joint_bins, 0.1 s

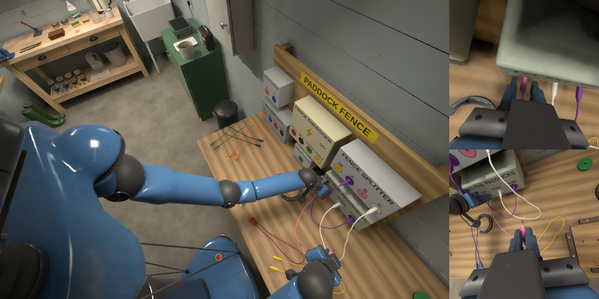R joints -8 0 129 4 -95 13, 505 -141 240, 54 14 -83, -1 -98 -18, 11. L joints -12 33 52 3 -54 13, 719 69 76, 49 -15 -86, -1 -99 17, 30. Torso joints 803. Base. Camera 277 -117 1024, 12 55 -83, 89 -42 -15

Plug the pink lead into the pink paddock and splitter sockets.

125 132 124 126 128 130 0 128 123 141 128 120 128 82 128 128 128 128
